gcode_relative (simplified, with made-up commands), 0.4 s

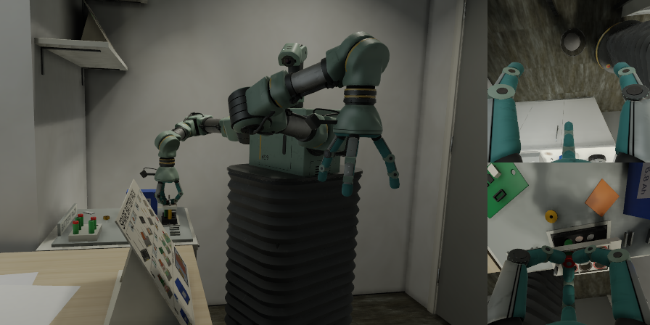R 280 -424 90, 0 -1 -100, -90 -43 0, 13, tips 0 -14 131, 13 7 131, -13 7 132. L 330 500 334, 0 0 -100, 0 -100 0, 142, tips 0 82 147, 71 -41 147, -71 -41 147. Base. Camera 971 996 470, -59 -79 -13, -80 60 3

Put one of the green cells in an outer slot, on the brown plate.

T1 G91 G1 X0.0 Y0.0 Z0.0 A0.0 B0.0 C0.0 S17.3
T1 M100 (thumb) 0.0 -6.6 2.8
T1 M100 (index) 8.6 4.0 4.6
T1 M100 (middle) -8.5 4.5 4.6
